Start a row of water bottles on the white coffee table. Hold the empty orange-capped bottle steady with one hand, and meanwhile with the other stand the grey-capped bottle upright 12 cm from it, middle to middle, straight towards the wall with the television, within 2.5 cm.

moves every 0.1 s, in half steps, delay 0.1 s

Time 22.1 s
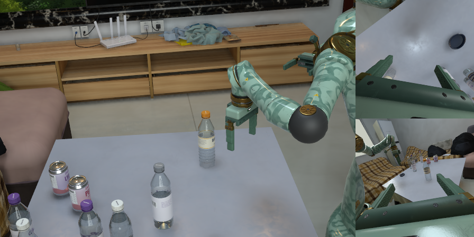C527 R607677678425507434435507575110e702698672 L540687563501600500435500424110e571638498

hold
R500506500e529492532 L500506500
R500520500e565480576 L500520500e498500500
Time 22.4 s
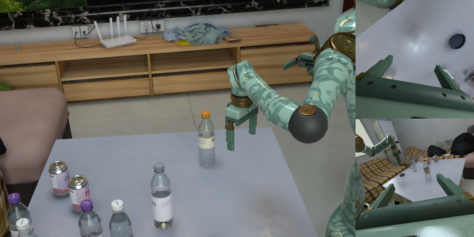C527 R607677678425507434435507576110e702698672 L540687563501600500435500424110e571638498

R500532500e577474598 L500530500e498504500
R502528500498500500500e561472592 L500528500e500512500
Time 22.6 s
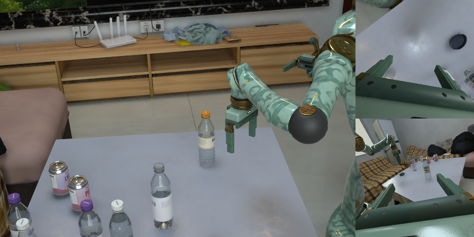C527 R607681679425508434435507575110e712695684 L540691563501600500435500424110e571639498

Re544466575 L502514500e502508500
Re527470547 Le502498500
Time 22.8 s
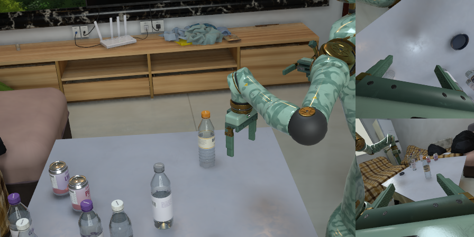C527 R607683679425507434435507575110e716692693 L540693563501600500435500424110e571640498

hold
hold
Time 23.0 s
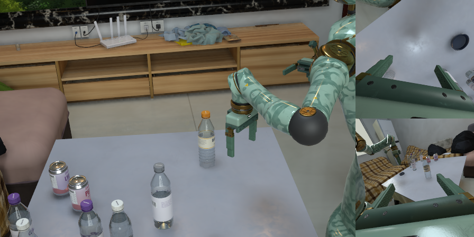C527 R607682678425507434435507575110e718690695 L540693563501600500435500424110e571640498

hold
L489474488495508503494
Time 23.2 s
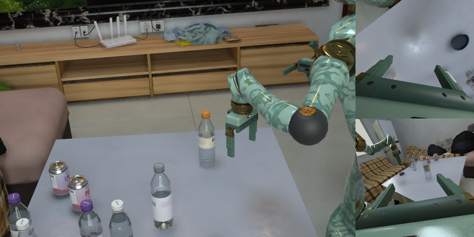C527 R607683679425507434435507576110e718690695 L540693563501600500435500424110e571640498

L477450475489518507500
L470434464486526508500
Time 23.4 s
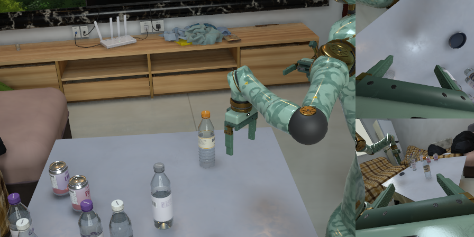C527 R607683679425507434435507575110e718690695 L538688561498600496431496428104e571639498

L469432460483530506500
L471438458483532506500
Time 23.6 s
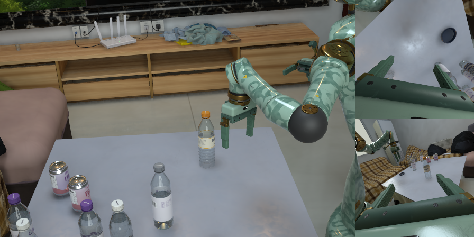C527 R607683679425507434435507575110e718690695 L535681557495600491424491436104e570637498

L473446459484534508500
L475454461486536508500
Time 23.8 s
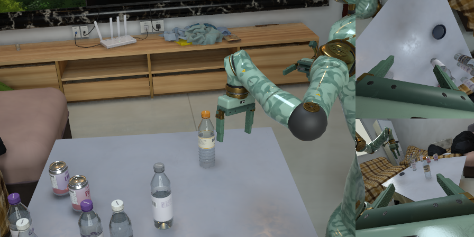C527 R607683679425507434435507575110e718690695 L532675553491599487417485447104e571636498

L478462464485536506500
L479472468485536506500
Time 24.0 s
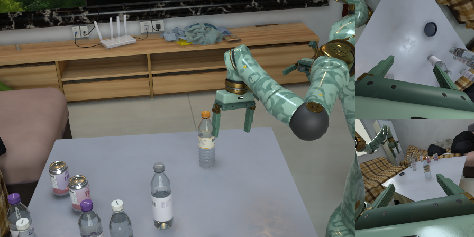C527 R607683679425507434435507575110e717690695 L529671549487598484411481459104e572636498

L482478470486536508500e513500495
L482484472487536507500e517502494
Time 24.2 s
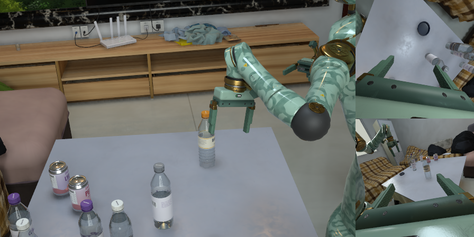C527 R607683679425507434435507576110e718690695 L528669547483597481407478469104e572636497

L485490473487536507500e521502493
L484496477487534507500
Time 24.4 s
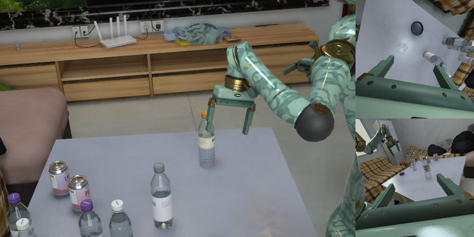C527 R607683679425507434435507575110e718690695 L526667543477595479404474486104e575637496

L484500479487534507500
L482506480487536507500
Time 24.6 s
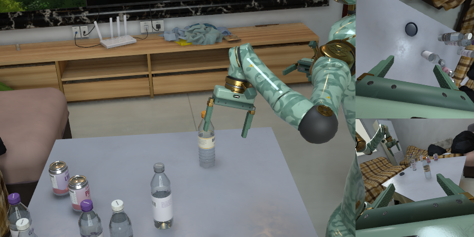C527 R607683679425507434435507576110e718690695 L524667541472594478404471499104e577639496

L481510482487536507500
L480514487487536507500
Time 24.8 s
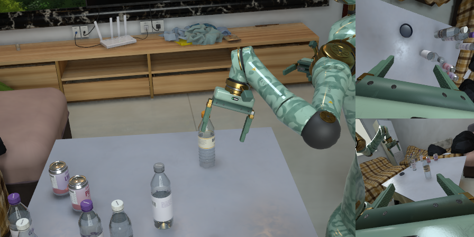C527 R607683679425507434435507576110e717690695 L522669539467592478406469514104e579644496

L479518489486534508500
L477524491484534510500e515568517
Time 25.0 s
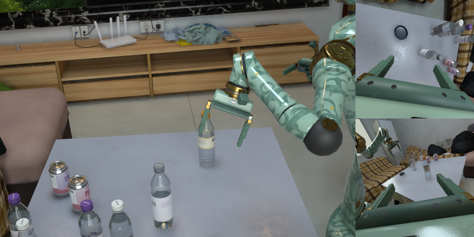C527 R607683679425507434435507576110e718690695 L519671538462590478409468527104e580649497

L474530494482532511500e512576524
L467534500480532509500
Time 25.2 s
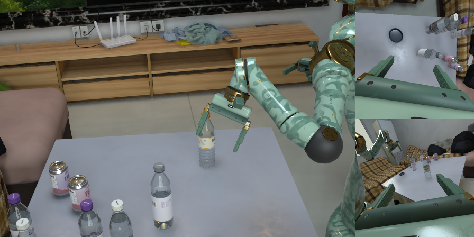C527 R607682679425507434435507576110e718690695 L517674537456587478414467540104e582657499

L462538504478530510500
L454540508474526511500
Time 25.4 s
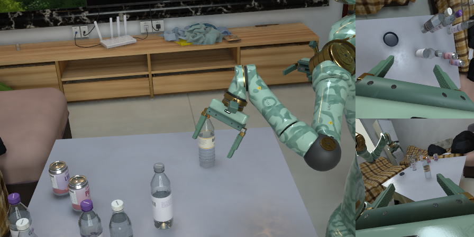C527 R607683679425507434435507576110e718690695 L512678538451584476421468552104e582664502

L450542513470522510500
L443544519467518508500e470512520
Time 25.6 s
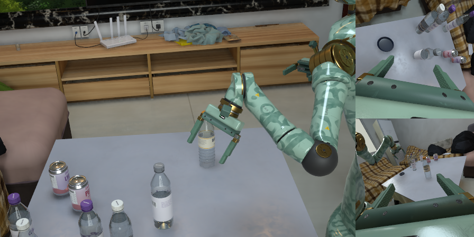C527 R607683679425507434435507576110e718690695 L507682539446579472426472561104e580668505

L438542522465514507500e452490514
L435538527464508505500e427464515
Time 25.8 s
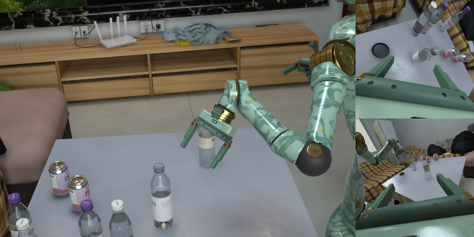C527 R607682679425507434435507576110e718690695 L501687541443574465430478568104e575667507

L435534529464504505500e412448521
L442526525468500504500e415450530
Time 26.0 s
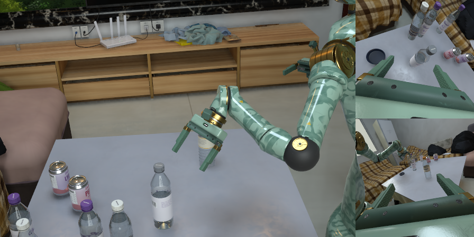C527 R607683679425507434435507576110e718690695 L494691544442568456432487572104e566662509

L449520519473498501500e427466537
L460514514479496499500
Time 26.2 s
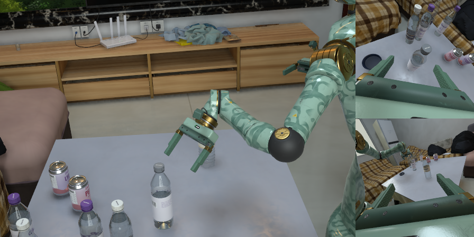C527 R607683678425507434435507576110e718690695 L488694547442563449431495572104e558658513

L470510512484496500500
L484504508
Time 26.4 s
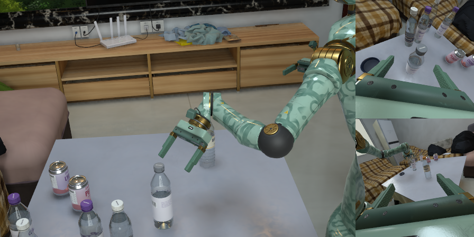C527 R607683678425507434435507576110e717690695 L485695548443560444430500571104e554660517

hold
hold
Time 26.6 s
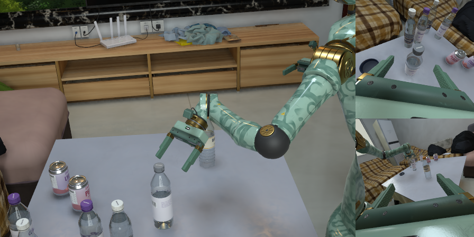C527 R607683679425507434435507575110e717690695 L484695548443559443430500571104e554661518

hold
L492518492
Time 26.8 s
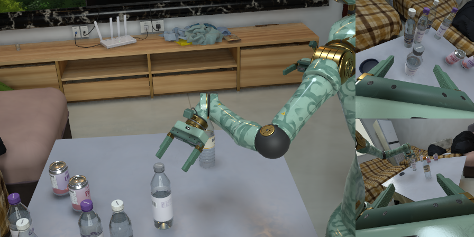C527 R607683679425507434435507576110e717690695 L484695548443559443430500571104e554661518

L482540486
L474556480498500500500
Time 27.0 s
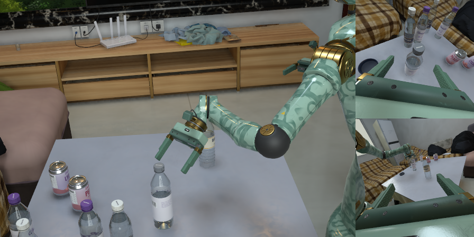C527 R607683679425507434435507576110e718690695 L482699547443559443430500571104e554661518

L471564476
L473562474
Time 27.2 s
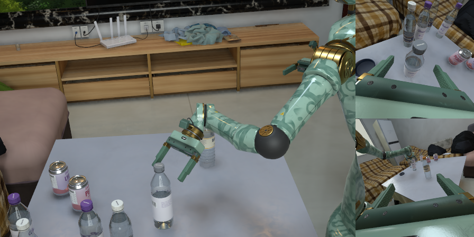C527 R607683679425507434435507576110e718690695 L479706545443559443430501571104e554662519

L473554476500502502492
L478546479
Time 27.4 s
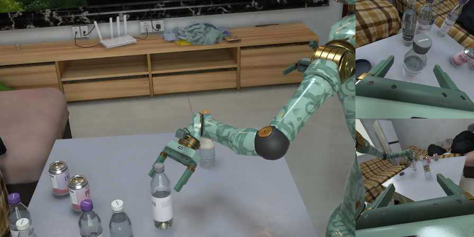C527 R607683679425507434435507576110e718690695 L476712542442559443430501571096e554663520

L480536480500500502486
L483526484
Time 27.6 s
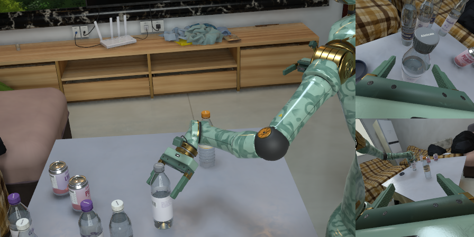C527 R607683679425507434435507576110e718690695 L474716540442558443430500571082e554664521

L489518488
L494510493
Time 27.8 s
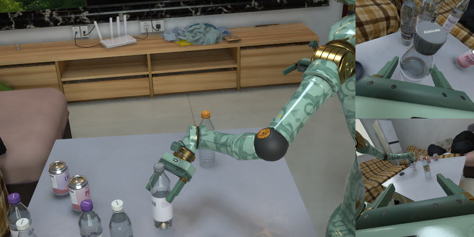C527 R607683679425507434435507576110e718690695 L473718539442558443430500571082e553665521

hold
hold
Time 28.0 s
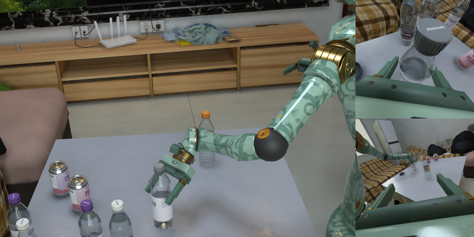C527 R607683679425507434435507576110e718690695 L472719538442558443430500571082e553665521

L502498500500502500476
hold
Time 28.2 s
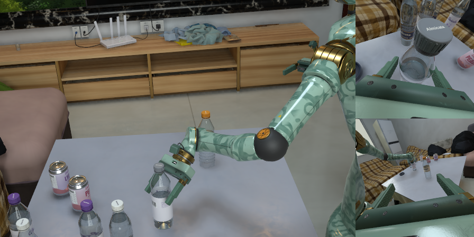C527 R607683679425507434435507575110e718690695 L472719538442558443430500572064e553665521

hold
hold
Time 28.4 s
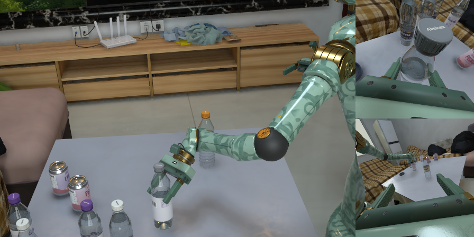C527 R607683679425507434435507575110e718690695 L472719538442558443430500572061e553665521

hold
L500498500500500500496
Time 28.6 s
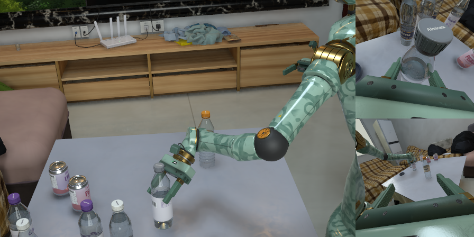C527 R607683679425507434435507576110e718690695 L472719538442558443430500572061e553665521

hold
hold
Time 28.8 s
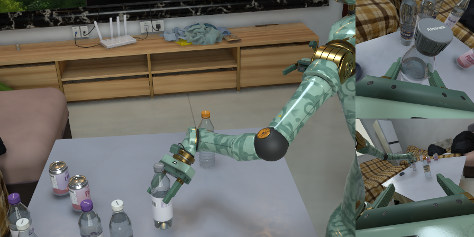C527 R607683679425507434435507576110e718690695 L472719538442558443430500572061e553665521

hold
hold
